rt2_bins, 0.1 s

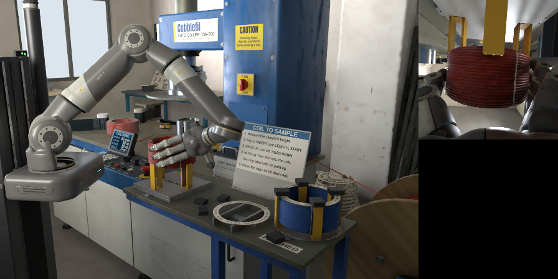R 404 225 145, -74 51 -43, -56 -83 -2, 152, tips 0 -94 169, 30 89 175, 0 92 174, -30 93 174. Base. Camera 712 -1057 496, -14 96 -23, 99 14 -1

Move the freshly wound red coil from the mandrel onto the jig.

0 128 128 123 128 128 128 8 128 128 128 128 128 128 128 128 128 128 128 128 128 128 128
